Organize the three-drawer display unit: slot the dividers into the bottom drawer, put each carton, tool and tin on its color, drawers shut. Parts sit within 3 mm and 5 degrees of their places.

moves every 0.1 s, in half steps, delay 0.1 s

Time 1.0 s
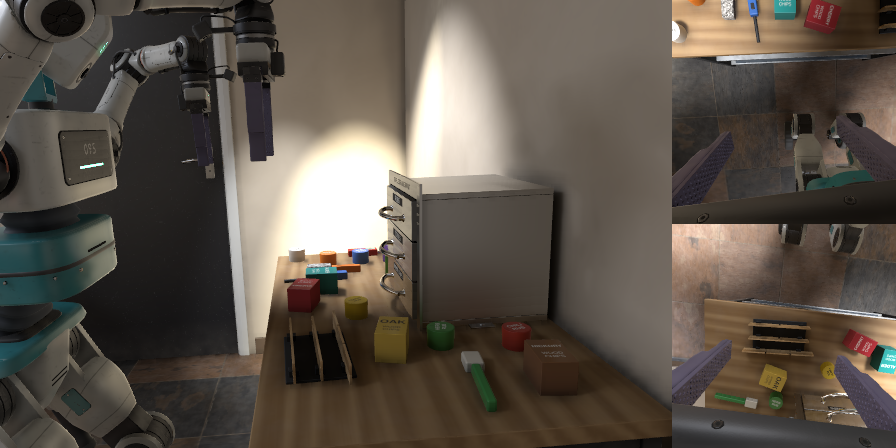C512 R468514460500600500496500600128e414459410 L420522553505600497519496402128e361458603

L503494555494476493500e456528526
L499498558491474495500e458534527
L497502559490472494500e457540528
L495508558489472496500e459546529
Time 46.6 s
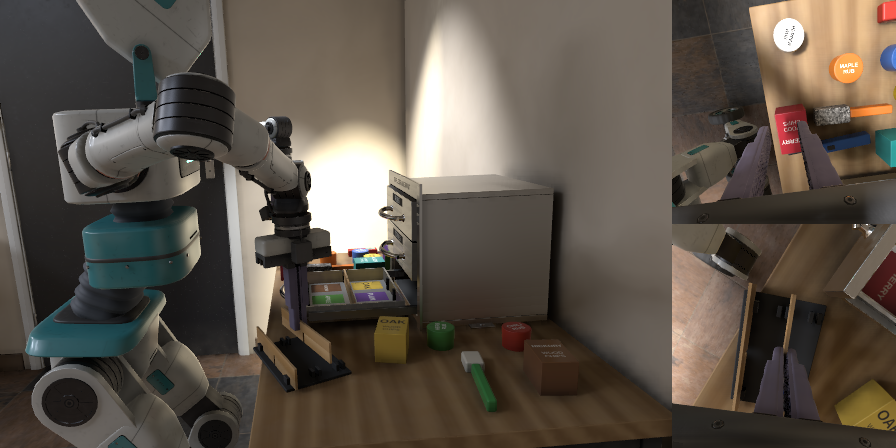C512 R481591462501600500586500551003e459498395 L461569596500600500600500506034e405513645

R595460549493446495500
R586468567495442496500e548482576
R562478590499438497500e548488587
R538486609500436500500e546498593
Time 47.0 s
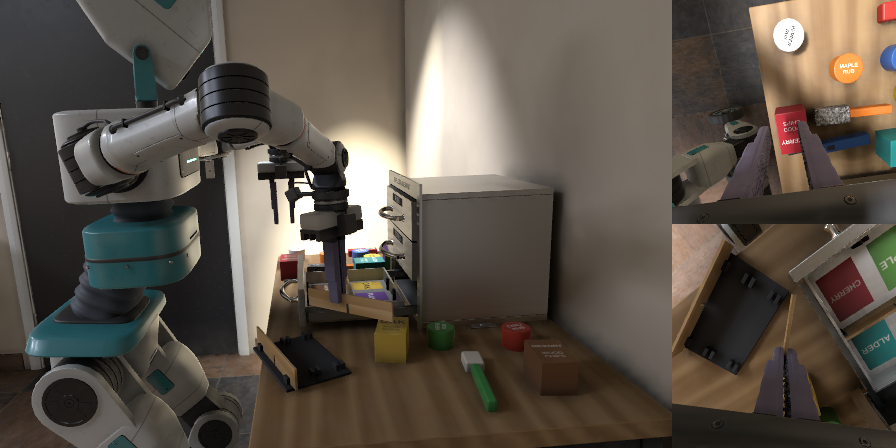C512 R500583474504600496559501581003e468493408 L461569596500600500600500506034e405513645

R513496616501436503500e541506595
R496502616502438505500e533512592
R490504605503444503500e524514582
R488504587503454503500
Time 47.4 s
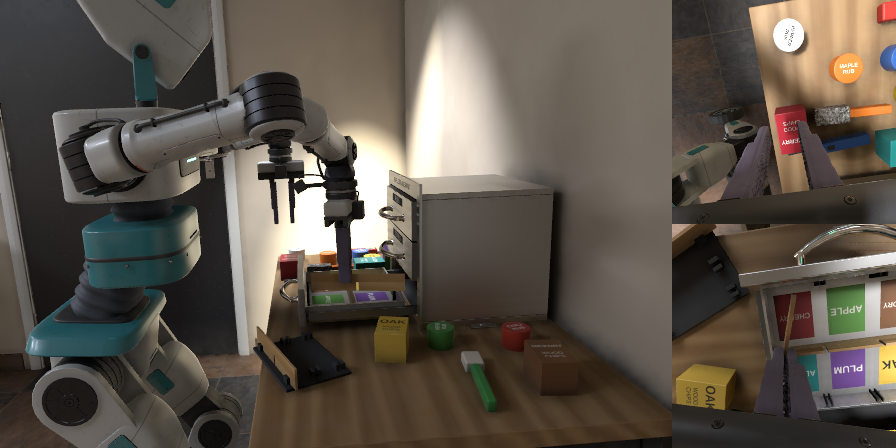C512 R502582499502600498516502599003e478494429 L461569596500600500600500506034e405512645

R492504561503468503500
R496502539501478503500
R498500516
hold
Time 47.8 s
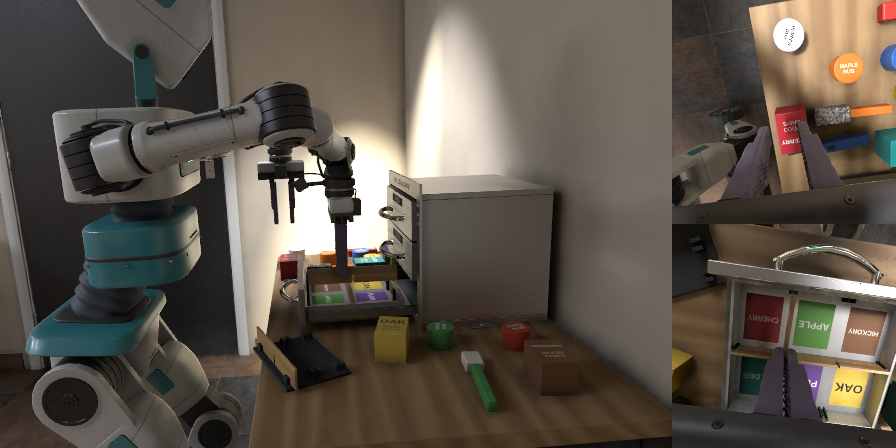C512 R500583511500600499493501600003e480497441 L461569596500600500600500506034e405512645

R500500500503500499500
hold
hold
hold
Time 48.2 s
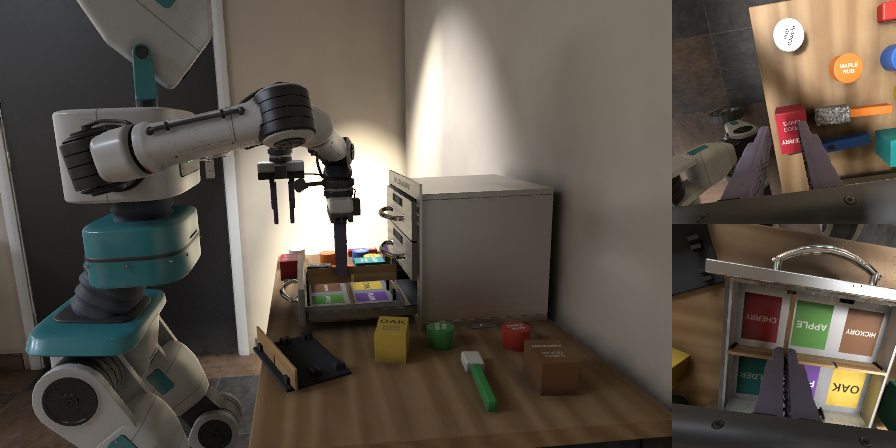C512 R500583511500600500493500600003e480497441 L461569596500600500600500506034e405512645

R500504500499500497500
R498508499500500496500
R496510500500500494500
R496510500500500494500
R497510501500500494500
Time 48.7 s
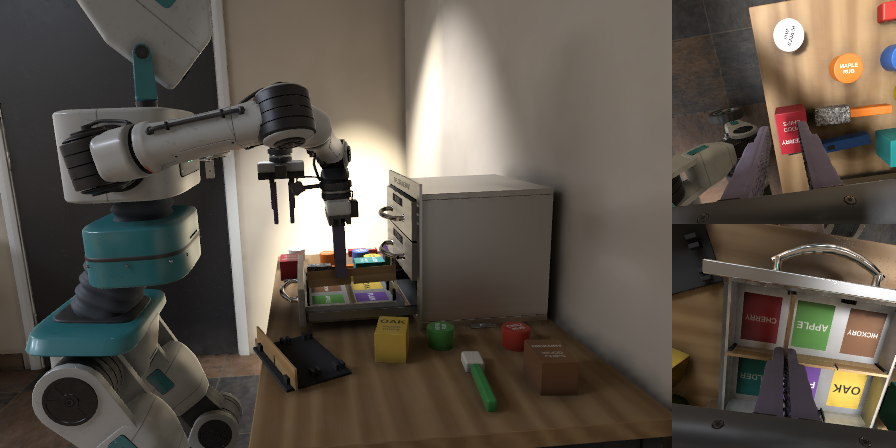C512 R500584511503600500493500600003e480497441 L461569596500600500600500506034e405512645

R497510501500500494500
R498510499
R498506499501500498500
R498504499
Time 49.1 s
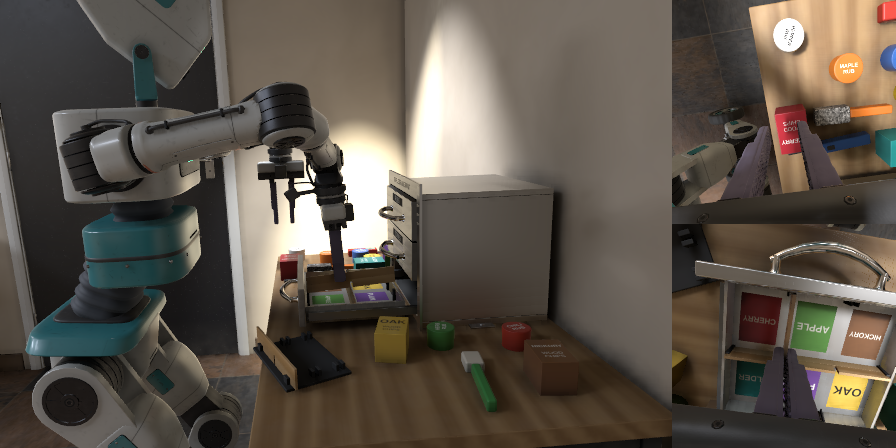C512 R499586512507600500493500600003e480497441 L461569596500600500600500506034e405512645

R498504499500500504500
R498506499499500508500
R500508500498500510500
R502508501499500508500
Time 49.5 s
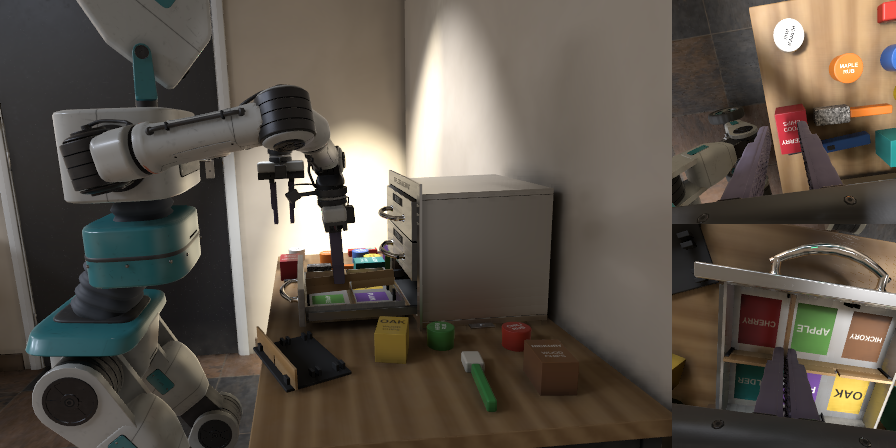C512 R499587511504600500493500600003e481498441 L461569596500600500600500506034e405512645

R502506501500500506500
R501502498
R499502497
R500502496
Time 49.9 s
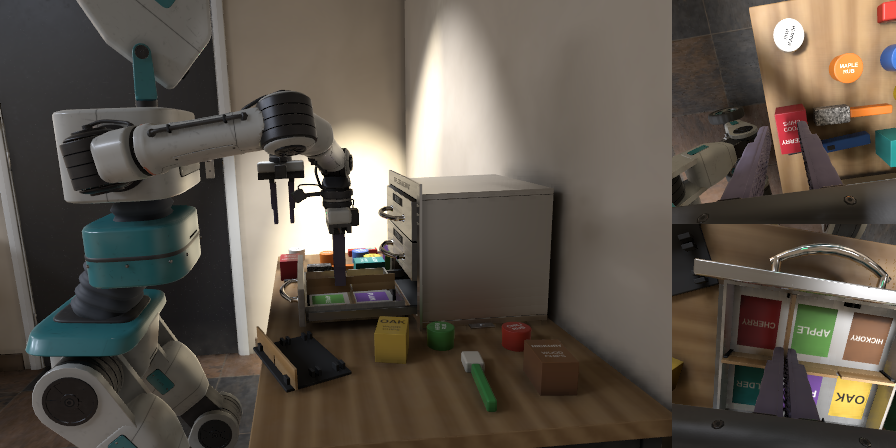C512 R499588511500600500493500600003e481500442 L461569596500600500600500506034e405512645

R500502496
R500502496
R500504496
R501508498
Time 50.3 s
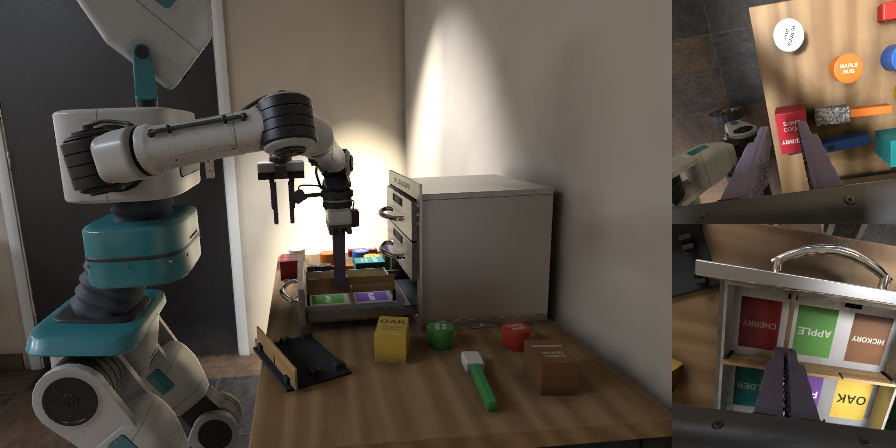C512 R499588511500600500493500600003e481500441 L461569596500600500600500506034e405512645

R501512498
R501512498
R501512498
R501512498
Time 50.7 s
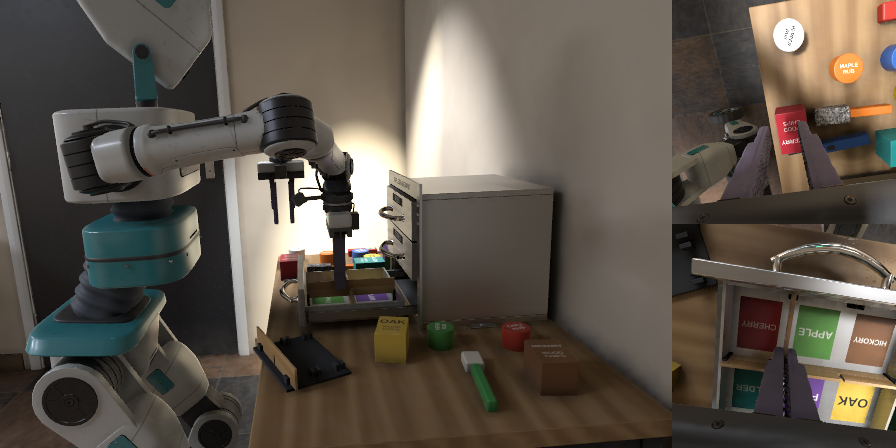C512 R499590511500600500493500600003e481501441 L461569596500600500600500506034e405512645

R499514497
R499514497
R501512498
R501512498
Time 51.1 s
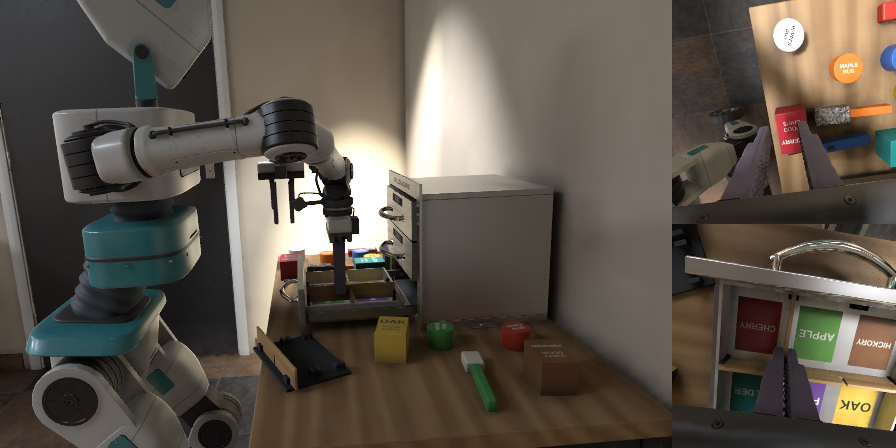C512 R499593511500600500493500600003e481503441 L461569596500600500600500506034e405512645

R501512498
R501512498500500500513
hold
R501504498
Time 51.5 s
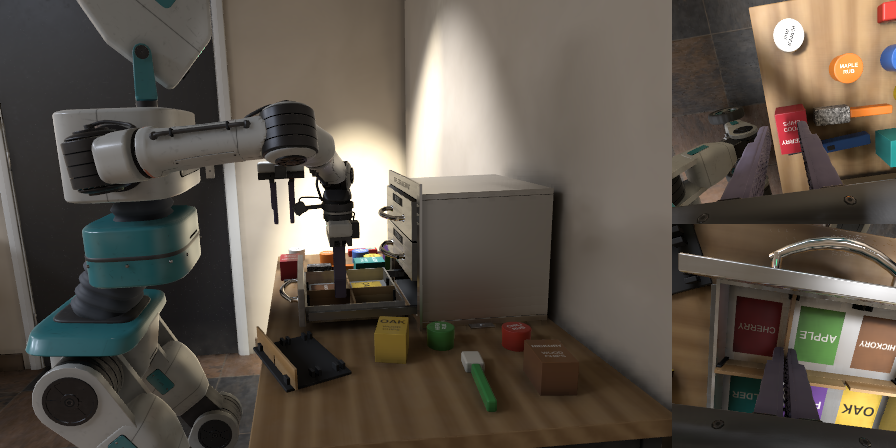C512 R499595511499600500493500600003e481504442 L461569596500600500600500506034e405512645

hold
hold
hold
hold
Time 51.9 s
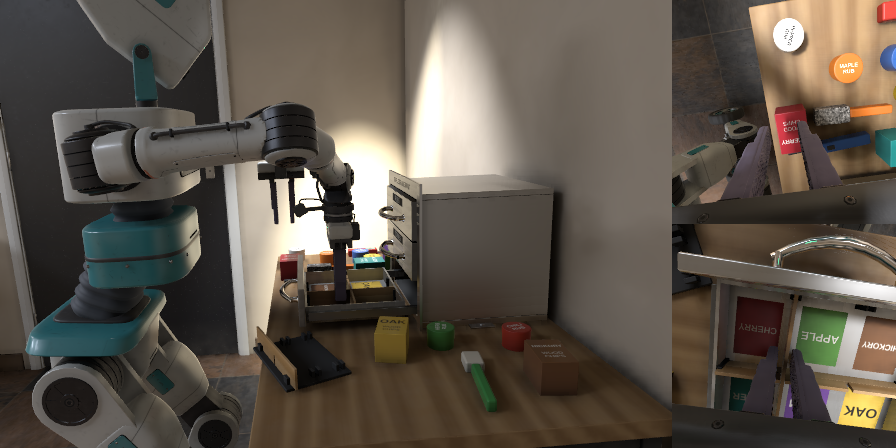C512 R499596511499600500493500600016e482504442 L461569596500600500600500506034e405512645

hold
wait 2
R500476500
R498454499500500500506
R497448490500504500500e494462489
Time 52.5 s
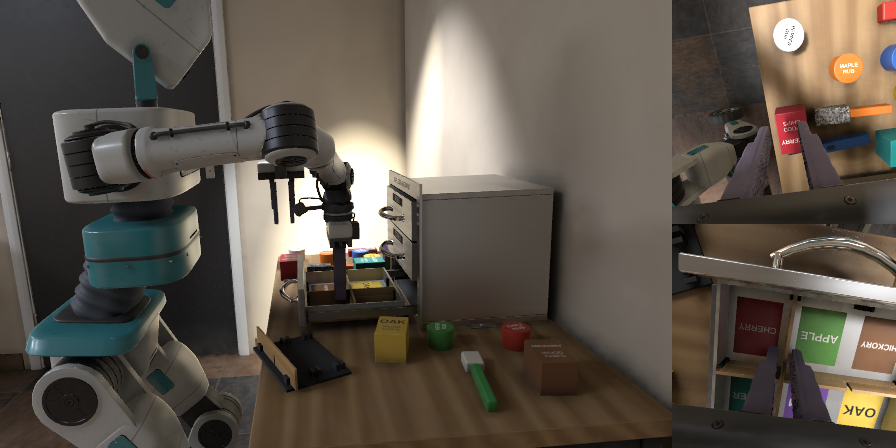C512 R499594511499600500493500600016e481503442 L461569596500600500600500506034e405512645

R493458478500512500500e492468476
R484474451502528501500e488478446
R474490423504542501500e481484416
R463500400503556503500e470486394
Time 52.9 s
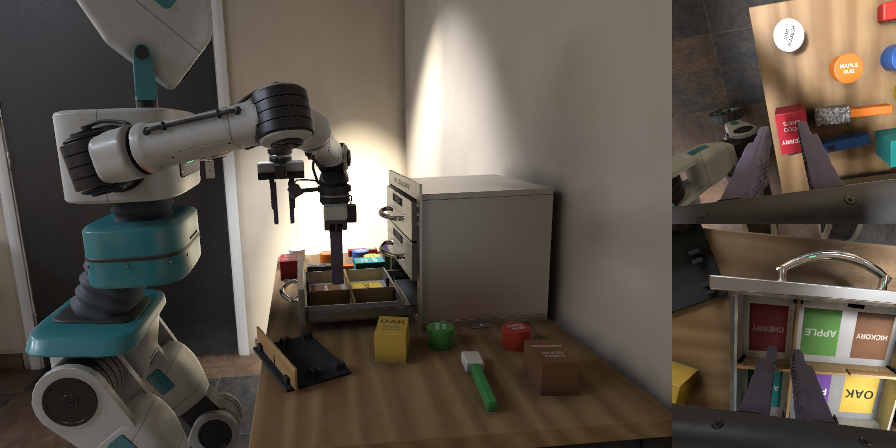C512 R497585505500600501503499600022e479497435 L461569596500600500600500506034e405513645

R453506388505564504500e457492383
R445512387504566506500
R436514392505568508500
R430516403505566510500
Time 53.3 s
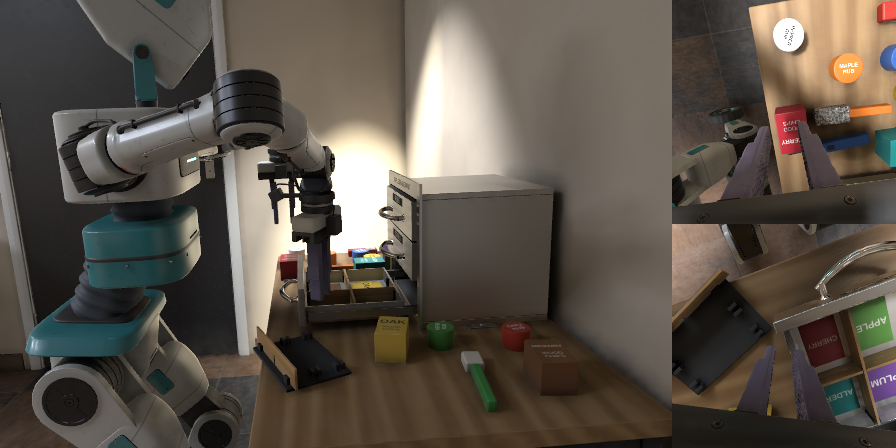C512 R488586482499600505547496588022e470495410 L461569596500600500600500506034e405512645

R427516410505562510500
R434514426503552510500
R446512441503542510500
R462508460501530509500
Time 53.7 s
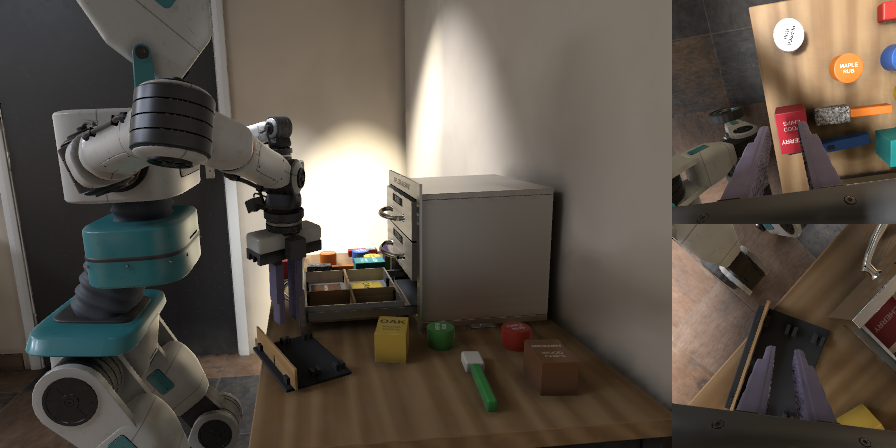C512 R472589463496599511581497558022e452500388 L461569596500600500600500506034e405512645

R476506474500518506500
R490504488499508502500
hold
R500500500
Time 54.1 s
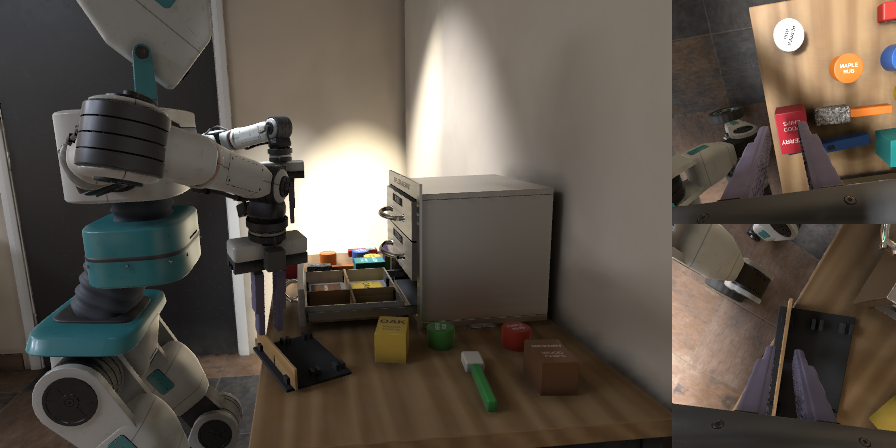C512 R467590457494599513590500544022e444503381 L461569596500600500600500506034e405512645

hold
R500502500
R500518500e507494505
R502534501e514504509
R503536499e510518506
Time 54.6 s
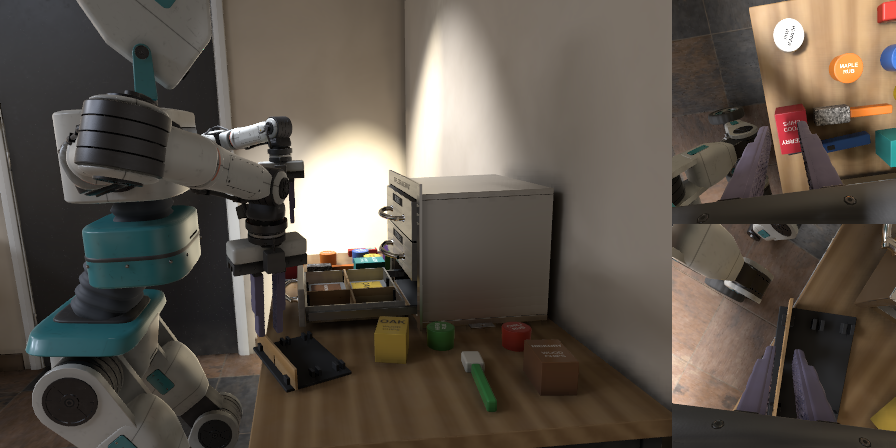C512 R466592457494599513590500544022e444503382 L461569596500600500600500506034e405513645

R501532498499500502478e506524500
R500520500e506516502
R499508502
R500502500
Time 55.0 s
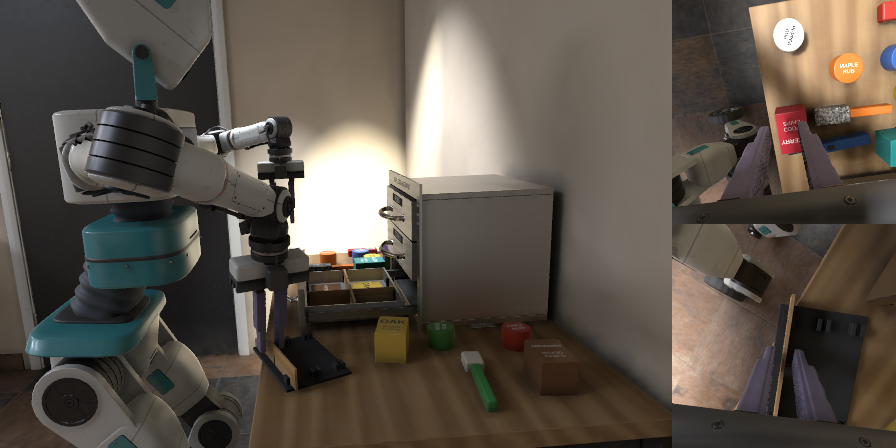C512 R467599457493599512590501544017e446507382 L461569596500600500600500506034e405513645

hold
hold
hold
hold
R500488500
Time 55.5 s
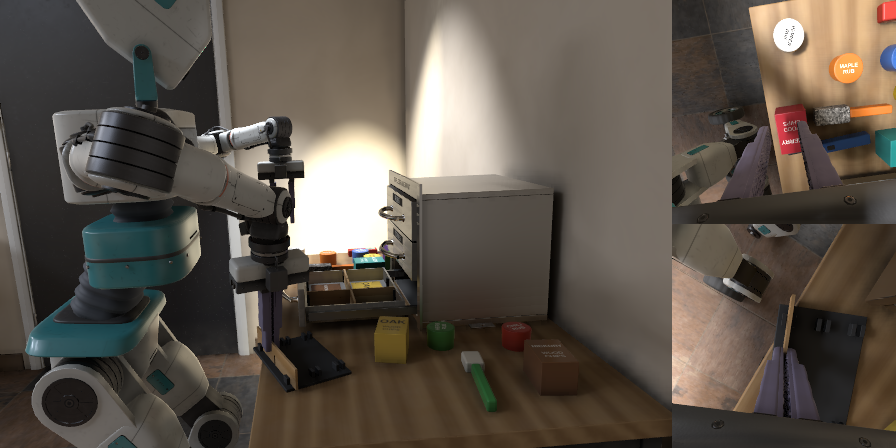C512 R467599457493599512590501544003e446507382 L461569596500600500600500506034e405513645

R502474501
R507462503499498497500
R519460505499492497500
R549462512497482497500
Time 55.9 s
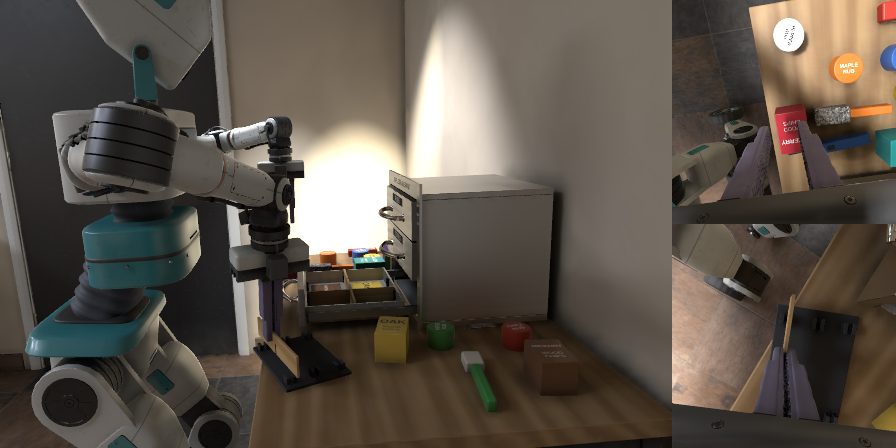C512 R468593457494599512589500546003e445505382 L461569596500600500600500506034e405513645

R581466523495470496500
R603468538495460496500
R611468551496454494500e577470579
R599472566496452494500
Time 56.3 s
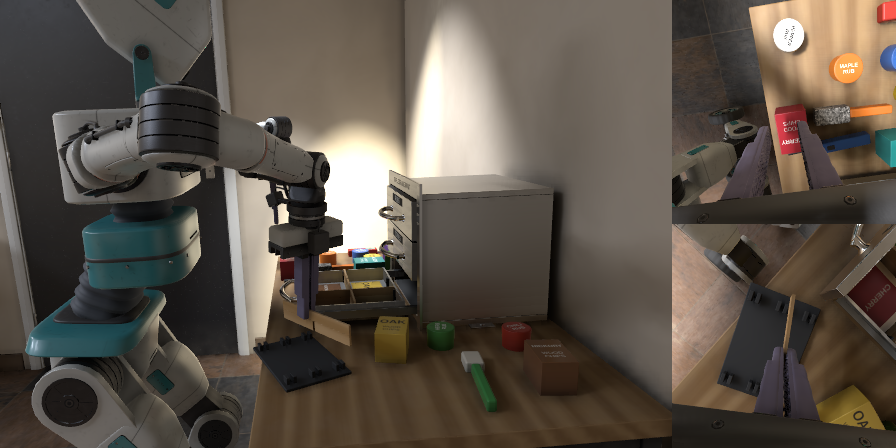C512 R486585463494600507575500566003e456501391 L461569596500600500600500506034e405513645

R581478580498452495500
R555486598499454497500
R532492611500456500500
R513498616500458500500e545502607
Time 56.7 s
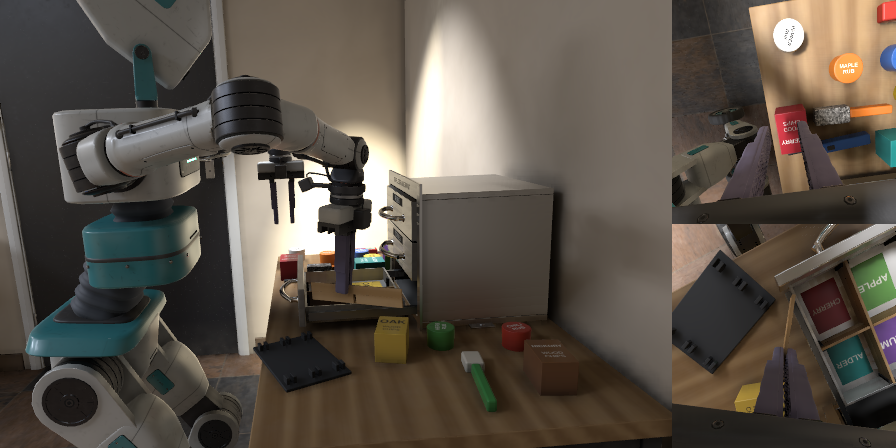C512 R502581482494600503547500588003e472497411 L461569596500600500600500506034e405513645

R501502614502462501500e535504605
R495504603501466503500e524508595
R493504596503470503500
R491502591503472503500
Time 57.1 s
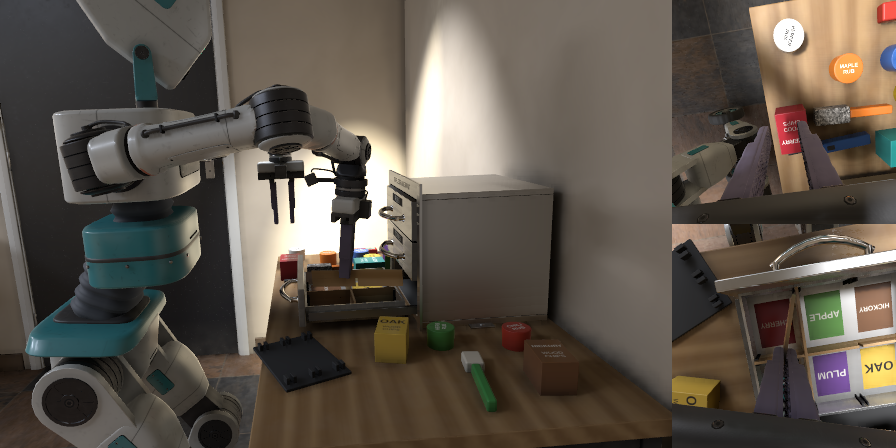C512 R502581506491600501521501598003e480499435 L461569596500600500600500506034e405513645

R489502586501472503500
R487502583501474503500
R488502575500476504500
R491500557501482503500
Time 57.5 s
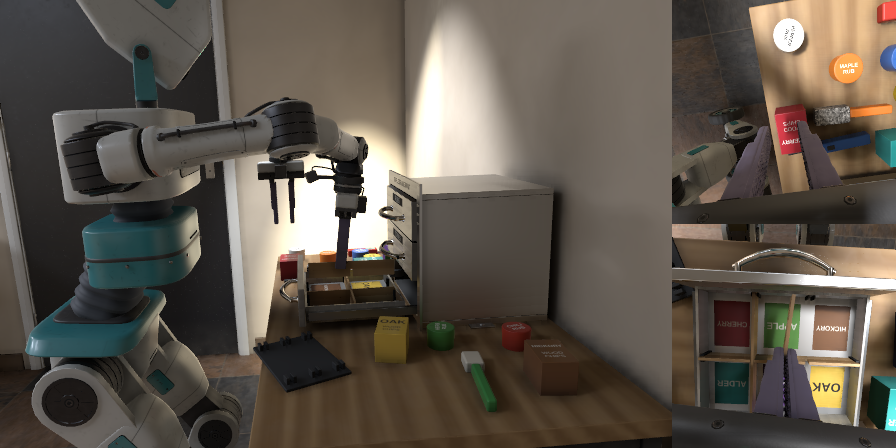C512 R499582525487599500501501600003e481502454 L461569596500600500600500506034e405513645

R495500536502488501500
R498500516
hold
hold
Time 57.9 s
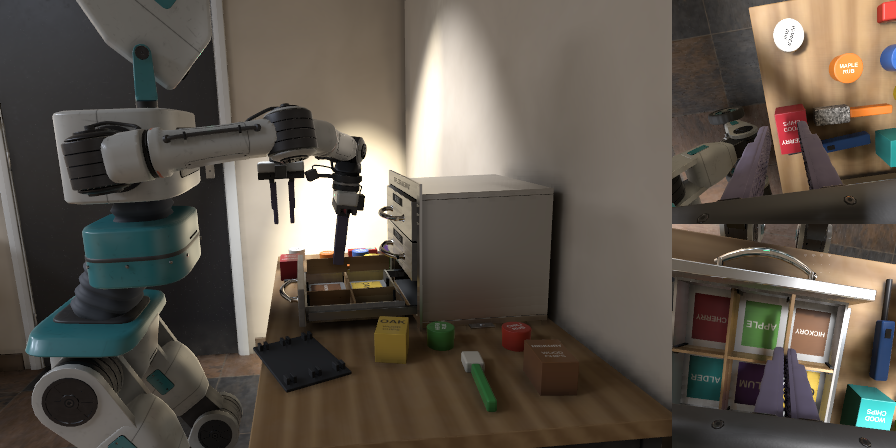C512 R498582531486599499493500600003e480504463 L461569596500600500600500506034e405513645

hold
R500500500
R499504502499500497500
R497508501500500494500
R497510501500500494500
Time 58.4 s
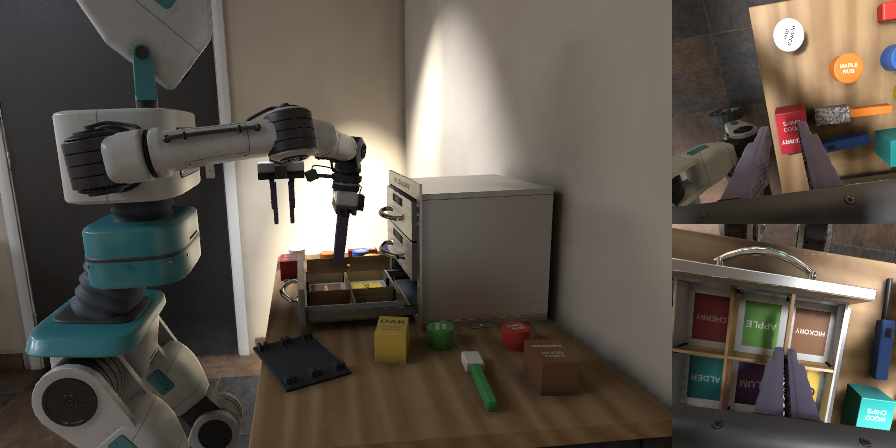C512 R498582531487599499493500600003e480504463 L461569596500600500600500506034e405513645

R498510499500500494500
R496512500500500494500
R497510501500500494500
R497508501
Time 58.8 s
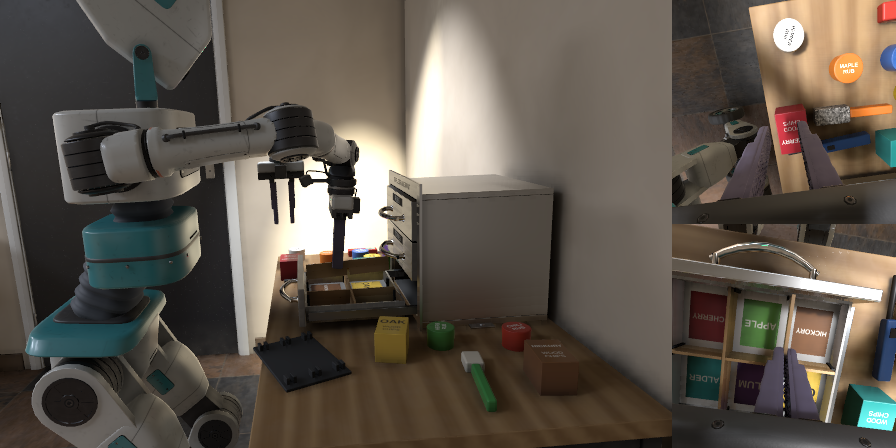C512 R498585532492600499493500600003e480504462 L461569596500600500600500506034e405513645

R498506499
R496504499
R498504499500500504500
R500506500500500511500
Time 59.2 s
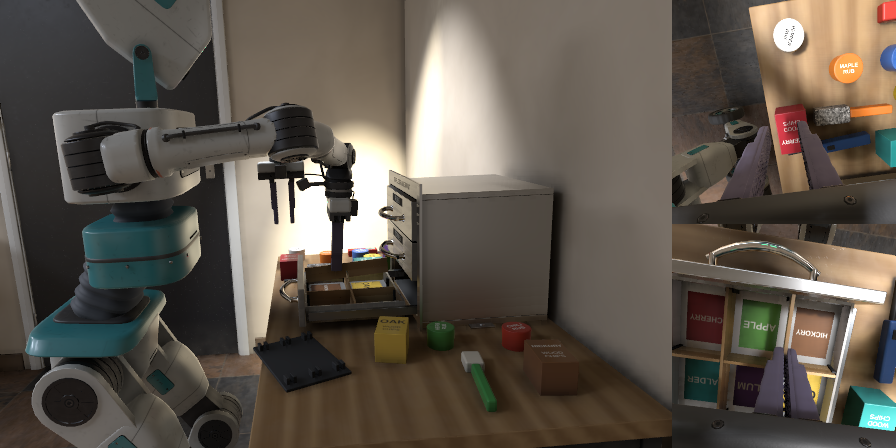C512 R497586532494600499493500600003e480504461 L461569596500600500600500506034e405513645

R502508501500500511500
R502508501499500508500
R500504500
R501502498
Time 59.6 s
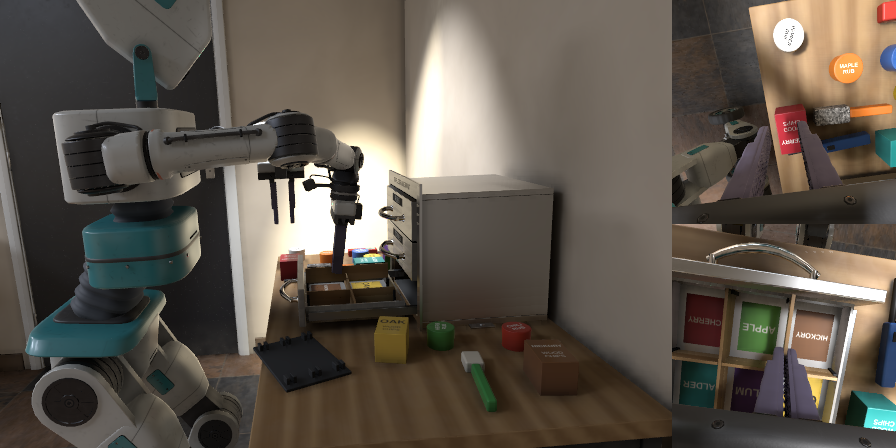C512 R497587532487599499493500600003e480507463 L461569596500600500600500506034e405513645

hold
R501502496
R500500496
R500502496
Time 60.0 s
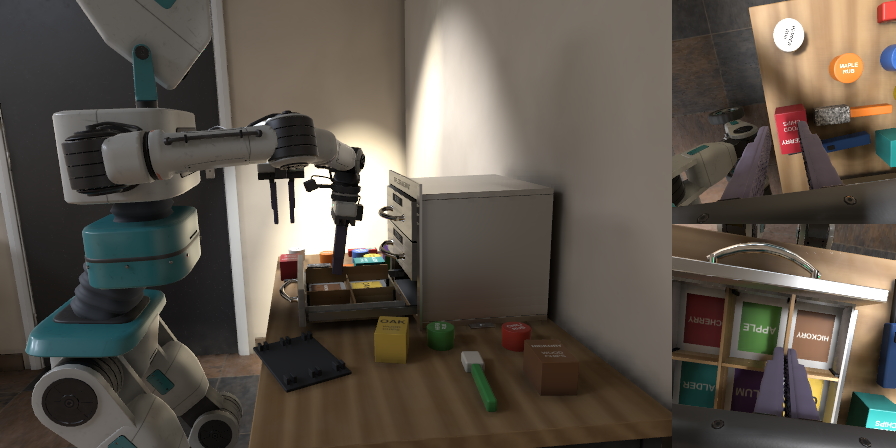C512 R498588531486599499493500600003e480507463 L461569596500600500600500506034e405513645

R500504496
R501508498
R501512498
R501514498
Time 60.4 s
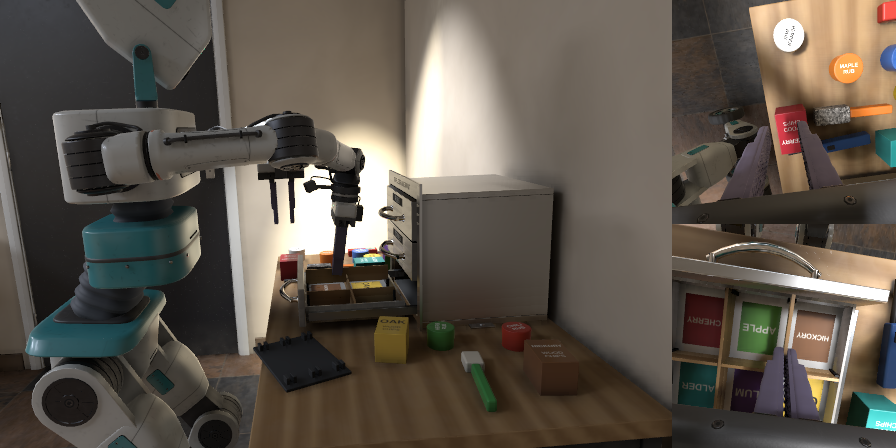C512 R498588531486599500493499600003e481508462 L461569596500600500600500506034e405513645

R499514497
R499512497
R499512497
R501512498
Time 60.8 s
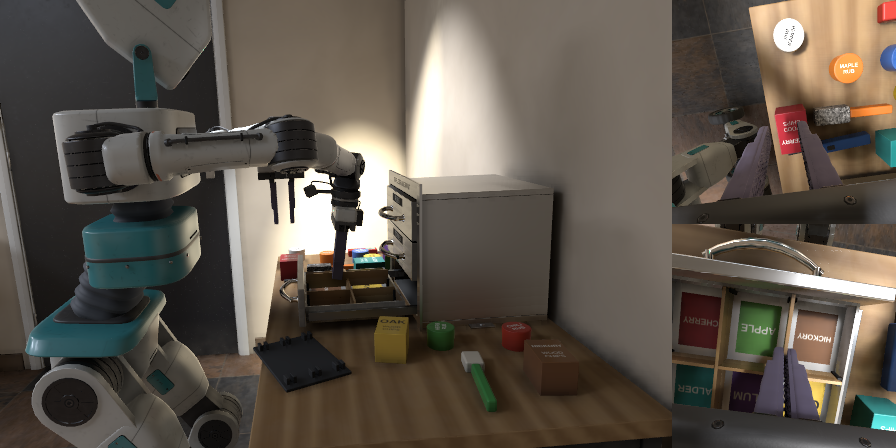C512 R497591531486599499493500600003e481509463 L461569596500600500600500506034e405513645

R501514498
R501514498
R501512498500500500513
R501508498
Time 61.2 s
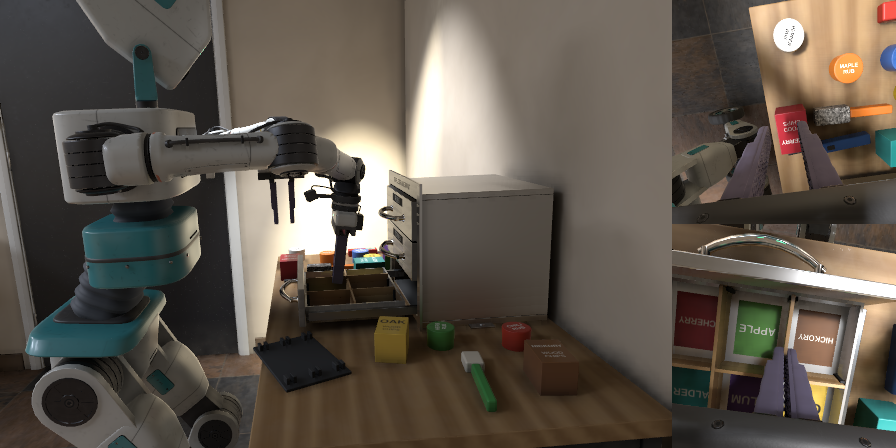C512 R497594531486599499493500600003e480511463 L461569596500600500600500506034e405513645

R501504498
R501502498
hold
hold
